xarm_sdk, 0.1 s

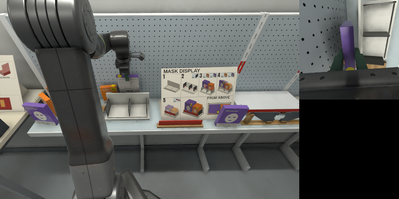R 505 -339 221, 22 -15 -97, -80 54 -26, 24. Base. Head -36 42. Camera -101 -50 653, 60 -43 -67, -59 -81 0
arm.set_servo_cartesian([504.6, -339.4, 221.1, -164.9, 0.0, -123.8])
arm.set_gripper_position(184)
base.move(0.0, 0.0, 0.0)
head.move(-36.0, 42.3)

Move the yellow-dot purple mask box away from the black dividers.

arm.set_servo_cartesian([493.8, -323.3, 256.2, -167.0, -0.4, -123.8])
arm.set_gripper_position(0)
base.move(0.0, -0.1, 0.0)
